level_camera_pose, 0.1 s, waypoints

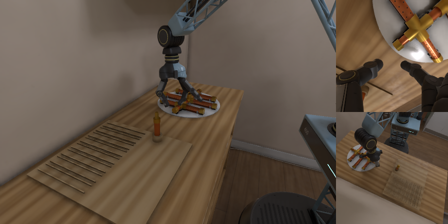R 27 356 773, 5 100 -8, 97 -3 22, 39, tips 0 -33 176, 30 124 158, 0 30 178, -30 119 162. Base. Camera 437, 0 47 88, 100 -1 0
R507589443505600492597497522039t500500500i500500500m500500500r500500500 B500500500

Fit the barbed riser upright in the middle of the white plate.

R505587438508600496579497561039m500499500r500504496 B501500500
